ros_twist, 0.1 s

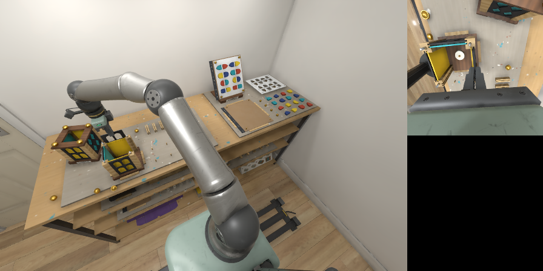R 614 300 194, 0 -1 -100, 100 -1 0, 2. Base. Camera 2 116 727, 58 -29 -76, -44 -90 0

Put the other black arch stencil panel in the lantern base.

twist: {linear: {x: -0.002, y: 0.001, z: -0.098}, angular: {x: 0.00, y: 0.00, z: 0.00}}
gripper: {position: 0.000}
cmd_vel: {linear: {x: 0.000, y: 0.000}, angular: {z: 0.00}}
